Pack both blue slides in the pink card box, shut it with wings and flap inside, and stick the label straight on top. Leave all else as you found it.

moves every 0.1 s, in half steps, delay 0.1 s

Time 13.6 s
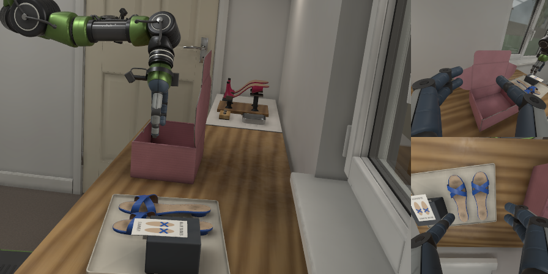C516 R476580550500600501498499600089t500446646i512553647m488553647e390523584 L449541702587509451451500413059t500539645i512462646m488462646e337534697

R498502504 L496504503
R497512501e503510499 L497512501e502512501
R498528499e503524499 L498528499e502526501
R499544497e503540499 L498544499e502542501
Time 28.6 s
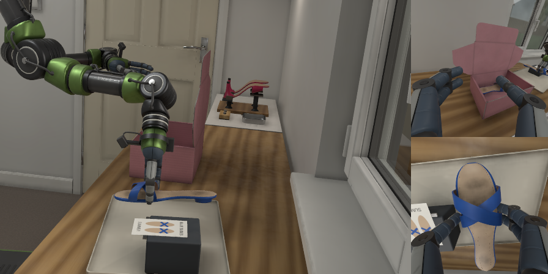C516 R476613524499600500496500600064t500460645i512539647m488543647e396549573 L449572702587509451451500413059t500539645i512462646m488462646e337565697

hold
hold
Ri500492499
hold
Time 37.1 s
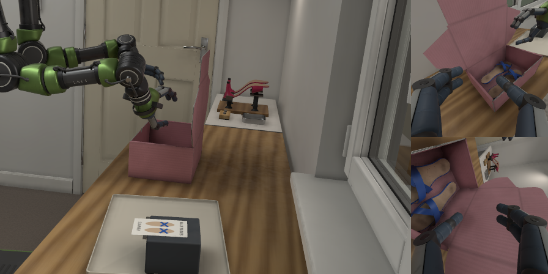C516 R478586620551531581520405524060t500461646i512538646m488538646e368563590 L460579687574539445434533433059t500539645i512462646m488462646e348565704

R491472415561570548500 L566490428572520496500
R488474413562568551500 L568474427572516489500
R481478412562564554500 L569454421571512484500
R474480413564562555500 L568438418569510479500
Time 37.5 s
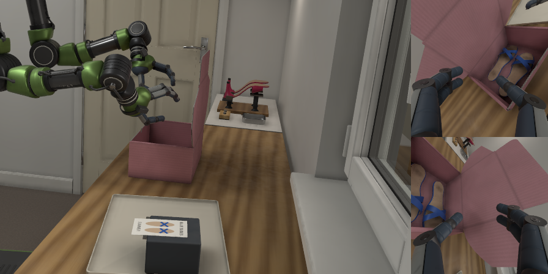C516 R477581607572523566545413481060t500461646i512538646m488538646e363564588 L471578676570556456429556458059t500539645i512462646m488462646e360564704

R464484417565560557500 L563422415564506474500
R456484419564558559500 L555410413559502472500
R449486423566554560500 L545400415553498471500
R441490426568550561500 L538394416547496470500
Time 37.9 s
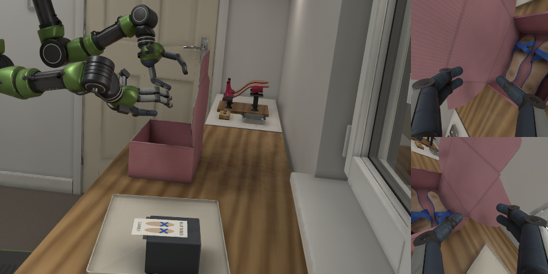C516 R472578593583528548555444438060t500461646i512538646m488538646e357565588 L481567663577559474436575483059t500539645i512462646m488462646e373561698

R438492428570548562500 L531392417542496470500
R436494432568546561500 L526396421538496470500
R452494449551534546500 L516420441528496476500
R470498471
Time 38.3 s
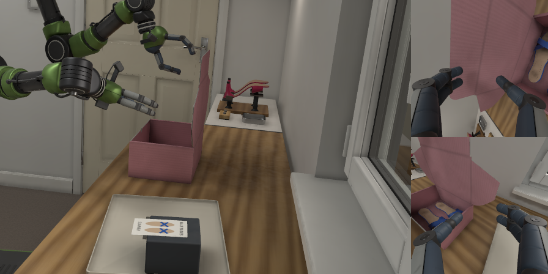C516 R463577581583539539546489412060t500461646i512538646m488538646e352565589 L487550651586550489450586501059t500539645i512462646m488462646e381557687

L502480487
R494500499
hold
hold
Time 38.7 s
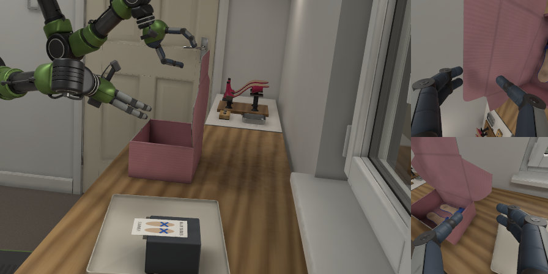C516 R461577579582543538542500409060t500461646i512538646m488538646e351565589 L488546648588547492453588504059t500539645i512462646m488462646e383555683

hold
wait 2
R498500504
hold
hold
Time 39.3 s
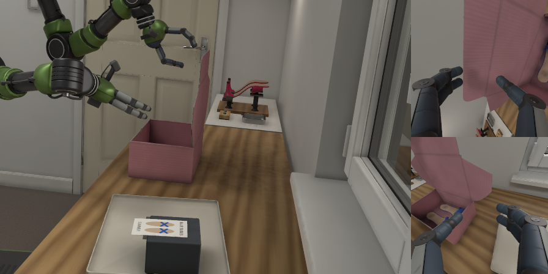C516 R461576579582543538542500409060t500461646i512538646m488538646e351565589 L488546648588547492453588504059t500539645i512462646m488462646e383555683

hold
hold
L530502499500502500500
L561504499
L579506499
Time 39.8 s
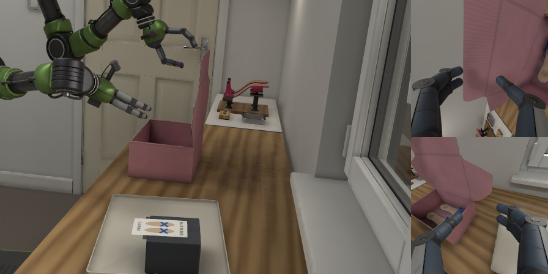C516 R461576579582543538542500409060t500461646i512538646m488538646e351565590 L488546648588547492453588504059t500539645i512462646m488462646e384555683

L577508498500502500500t500496500i500504500m500504500
L560514497501502498500t500495500i500505500m500505500
L543520499500502496500t500495500
L523530498499500493500t500495500i500505500m500505500
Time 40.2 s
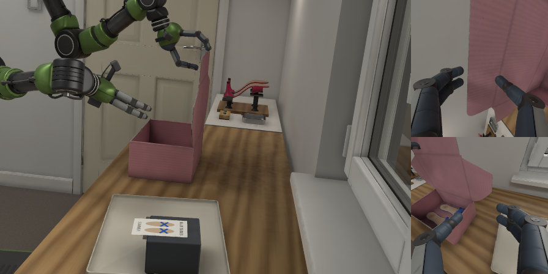C516 R461577579582543538542500409060t500461646i512538646m488538646e351565590 L499547647588547491453588505056t500537645i512464646m488464646e391550682

L508538502499500493500t500495500i500505500m500505500
L496544503499500493500i500505500m500505500
L489542504499500488500t500496500i500503500m500503500
L483536503497500474500t500492498i500506499m500506499
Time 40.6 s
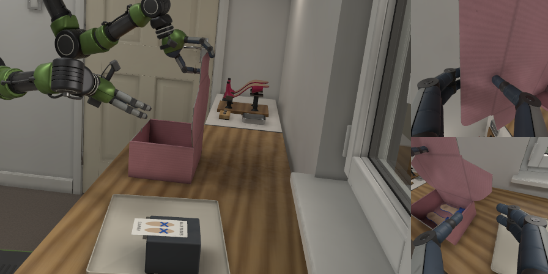C516 R461576579582543538542500409060t500461646i512538646m488538646e351565590 L503552647589544491456590505043t500531645i512470647m488470647e390551683

L473532504496500460500t500487497i500510498m500510498
L468532506493500443500i500512498m500512498
L465530507492500431500
L465528507492500422500t500497499i500508499m500508499
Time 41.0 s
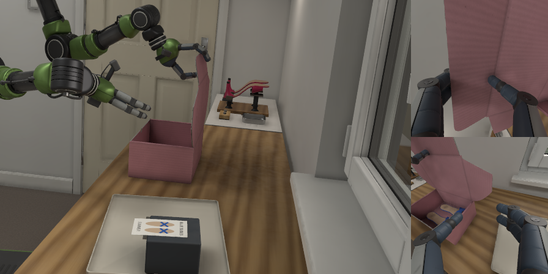C516 R460576579582543538542500409060t500461646i512538646m488538646e351565590 L501555647596527490473596503035t500523644i512471646m488471646e380557686

L468530506491500419500t500502500i500505499m500505499
L470530505492502427500t500505501i500503500m500503500
L473532504493502438500i500502500m500502500
L476540504496504460500t500499500i500501500m500501500
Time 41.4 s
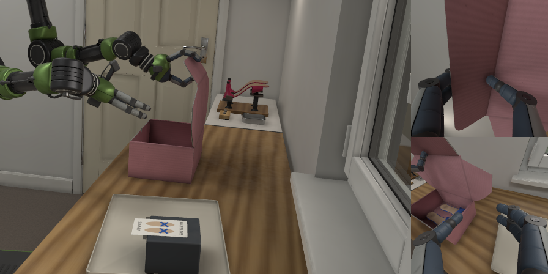C516 R461576579582543538542500409060t500461646i512538646m488538646e351565589 L497557648599487491513599499034t500522643i512471646m488471646e364563693

L483550503t500498499i500499500m500499500
L487562503498502490500t500500499i500498500m500498500
L489568504t500500499i500501500m500501500
L487564503499500502500t500502500i500501500m500501500
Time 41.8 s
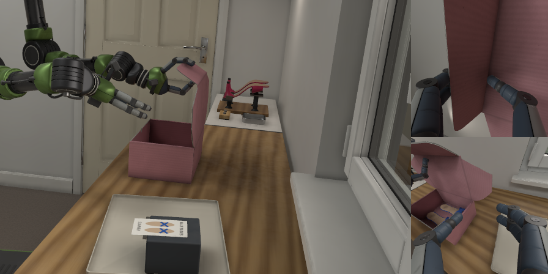C516 R461576579582543538542500409060t500461646i512538646m488538646e351565589 L494562648595470490530595497038t500522643i512467646m488467646e359564695

L485556504500500509500
L484546505502500514500
L487544504502500519500i500504499m500504499
L492542503502500523500i500506499m500506499
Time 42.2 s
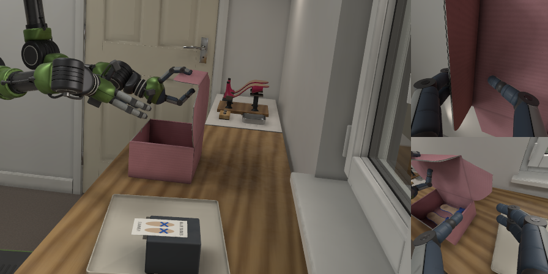C516 R461576579582543538542500409060t500461646i512538646m488538646e351565589 L492570648595471490528596497043t500524643i512464647m488464647e358564695

L496542503504500524500i500507499m500507499
L499532502504500520500
Li500508498m500508498
Li500509498m500509498
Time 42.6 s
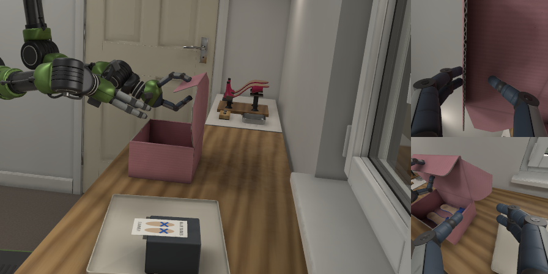C516 R461576579582543538542500409060t500461646i512538646m488538646e351565589 L491576648598483489517599498043t500524643i512464647m488464647e358564696

Lm500509498
Li500508499m500509499
Li500508499
Li500508499
